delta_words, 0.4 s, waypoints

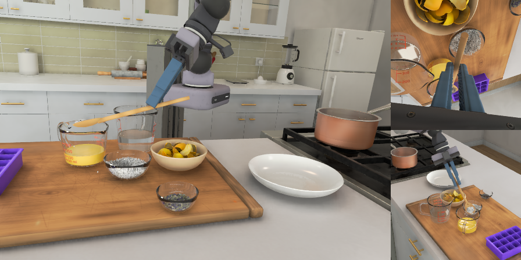R -88 128 664, -47 83 -30, -1 -34 -94, 10. Camera 303, 2 27 96, 100 -6 0

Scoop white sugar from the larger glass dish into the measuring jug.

R left 9 up 20 near 7 tipnear 10 cw 7 tipright 10 close 10
